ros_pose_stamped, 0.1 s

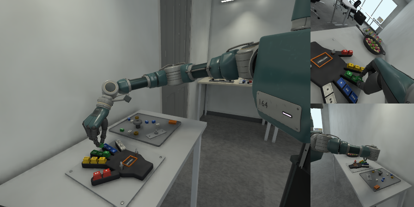R 623 -166 77, 3 7 -100, 39 92 7, 3, tips 15 33 124, 16 57 126, 6 45 63, -10 43 55, -22 42 51. Base. Camera 385 355 407, 2 -95 -31, -100 -1 -3
pose: {position: {x: 0.6232, y: -0.1656, z: 0.0770}, orientation: {x: 0.199, y: 0.979, z: 0.035, w: 0.008}}
gripper: {position: 0.0029}
thumb: {thumb_x: 0.0149, thumb_y: 0.0334, thumb_z: 0.1242}
index: {index_x: 0.0161, index_y: 0.0573, index_z: 0.1257}
middle: {middle_x: 0.0064, middle_y: 0.0453, middle_z: 0.0626}
ring: {ring_x: -0.0104, ring_y: 0.0430, ring_z: 0.0554}
little: {little_x: -0.0222, little_y: 0.0422, little_z: 0.0506}
base: {forward: 0.0000, left: 0.0000, turn_left: 0.000}

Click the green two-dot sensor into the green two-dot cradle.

pose: {position: {x: 0.6242, y: -0.1556, z: 0.0702}, orientation: {x: 0.187, y: 0.982, z: 0.035, w: 0.007}}
gripper: {position: 0.0000}
thumb: {thumb_x: 0.0160, thumb_y: 0.0443, thumb_z: 0.1213}
index: {index_x: 0.0171, index_y: 0.0472, index_z: 0.1227}
middle: {middle_x: 0.0064, middle_y: 0.0453, middle_z: 0.0625}
ring: {ring_x: -0.0107, ring_y: 0.0434, ring_z: 0.0553}
little: {little_x: -0.0218, little_y: 0.0422, little_z: 0.0505}
base: {forward: 0.0000, left: 0.0001, turn_left: 0.000}
